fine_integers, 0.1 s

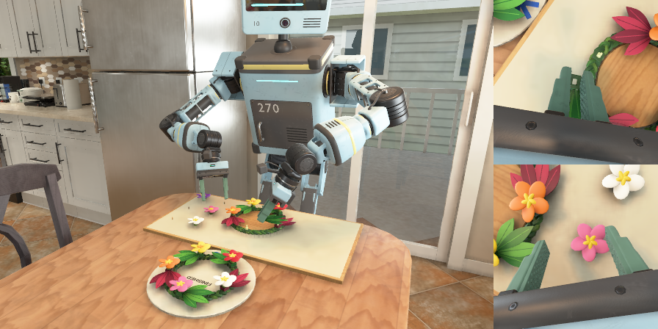R 479 -94 807, 39 31 -87, 62 -78 0, 67. L 573 128 819, 21 -47 -86, -92 -39 -1, 12. Base. Camera 1418 502 1264, -85 -43 -29, -45 90 -1
47853,-9432,80677,-27162,-9452,-7268,6714,57275,12790,81894,23126,-15343,6503,1244,0,0,0

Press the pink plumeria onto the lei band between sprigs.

48286,-10784,80078,-27176,-9455,-7278,6714,56742,10843,81194,20777,-17785,5859,905,3,-12,0
